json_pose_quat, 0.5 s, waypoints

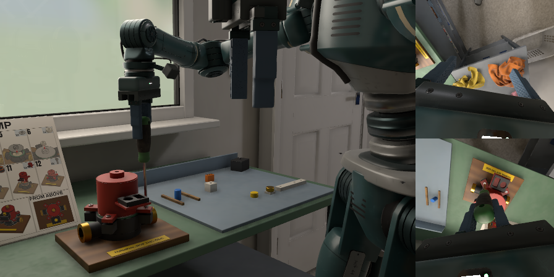R 482 -163 253, -1 0 -100, 42 91 0, 31. L 345 282 365, 0 0 -100, 0 100 0, 110. Base. Camera 451 739 393, -12 -98 -17, -99 13 0
{"right": {"position": [0.482, -0.163, 0.253], "rotation": [0.003, -0.216, -0.976, 0.002], "gripper": 0.031}, "left": {"position": [0.345, 0.282, 0.365], "rotation": [0.000, 0.000, 1.000, 0.000], "gripper": 0.110}, "base": [0.000, 0.000, 0.000]}

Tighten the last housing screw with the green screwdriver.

{"right": {"position": [0.477, -0.166, 0.252], "rotation": [0.000, -0.735, -0.678, -0.004], "gripper": 0.022}}
